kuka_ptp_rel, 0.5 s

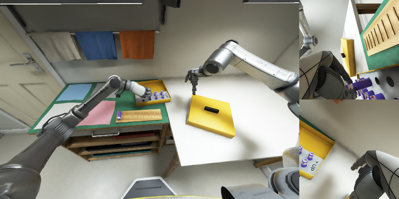R joints 53 71 -36 109 -118 79 -134, 613 -285 177, 0 0 -100, 100 0 0, 74, tips 9 -10 133, 17 112 134, 7 47 80, -11 44 71. L joints 45 33 -36 104 91 -57 -101, 649 -36 108, 58 -61 -54, 71 70 -2, 5, tips 16 -36 135, 17 -65 135, 7 -48 70, -11 -46 62. Torso joints 663. Base. Head -4 45. Camera 137 -7 563, 70 -4 -71, -6 -100 0

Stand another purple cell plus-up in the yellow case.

R: PTP_REL {A1 -0.03, A2 0.01, A3 0.00, A4 -0.05, A5 0.01, A6 -0.05, A7 -0.04}
R: GRIP(73.5)
L: PTP_REL {A1 -0.81, A2 -0.74, A3 -0.57, A4 -1.25, A5 -0.27, A6 0.50, A7 -2.25}
L: GRIP(0.0)
L: SET_thumb({thumb_x -0.5, thumb_y 2.8, thumb_z 0.9})
L: SET_index({index_x -0.4, index_y -2.6, index_z 1.0})
L: SET_middle({middle_x 0.1, middle_y -0.3, middle_z 1.0})
L: SET_ring({ring_x 0.0, ring_y -0.4, ring_z 0.4})
